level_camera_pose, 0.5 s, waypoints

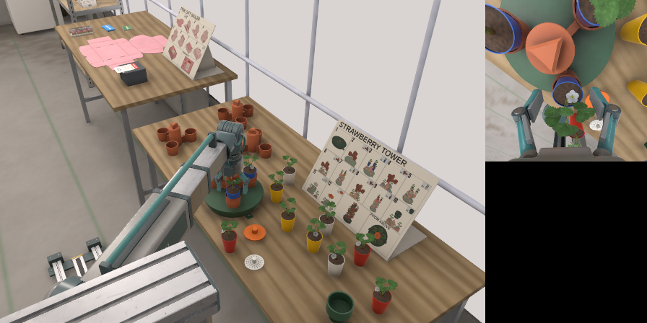R -50 920 1096, 0 100 0, 98 0 -18, 77. Base. Camera 1729, -1 59 81, 100 2 0
R488730524500600500598500482077 B500500500

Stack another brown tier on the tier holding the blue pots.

R488711524500600500598500482077
